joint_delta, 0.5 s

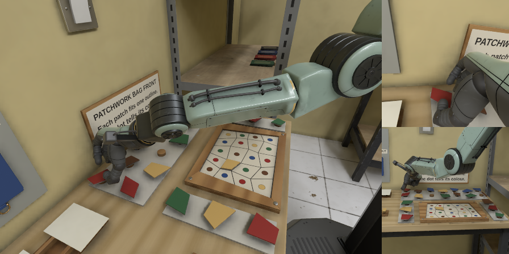R joints -6 31 53 -37 -42 84, 843 21 25, 45 18 -88, 61 -78 15, 22, tips 22 28 129, 23 85 130, 8 52 90, -13 48 80. Torso joints 749. Base. Camera 606 403 384, 2 -85 -53, -100 1 -4

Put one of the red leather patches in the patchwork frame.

R507516450490552512499t500500501i500500501m500500499r500500499 B500500500
